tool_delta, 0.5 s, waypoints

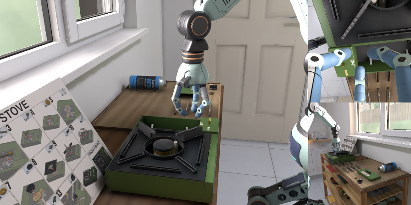R 103 356 825, 0 100 -1, -63 1 77, 31, tips 0 -24 146, 20 12 146, -20 12 147. Base. Camera 497, -1 37 93, 100 3 0

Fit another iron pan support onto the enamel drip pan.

R397587517499499444501t500500500i500500500m501500500
